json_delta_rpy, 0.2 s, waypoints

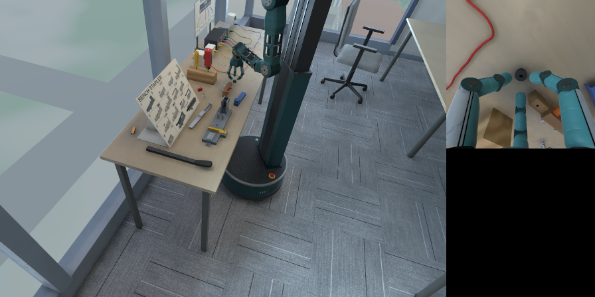R 154 -250 44, 1 0 -100, 23 97 0, 34, tips 0 -25 152, 22 13 153, -22 13 153. Base. Camera 635 1296 1024, -19 -66 -72, -98 21 7

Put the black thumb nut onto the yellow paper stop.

{"arm": {"position": {"x": -1.6, "y": 0.2, "z": -4.6}, "rotation": {"roll": -0.4, "pitch": 0.2, "yaw": 0.0}, "thumb": {"thumb_x": 0.0, "thumb_y": -0.1, "thumb_z": 0.0}, "index": {"index_x": 0.5, "index_y": 0.3, "index_z": -0.4}, "middle": {"middle_x": -0.1, "middle_y": 0.0, "middle_z": -0.1}}}
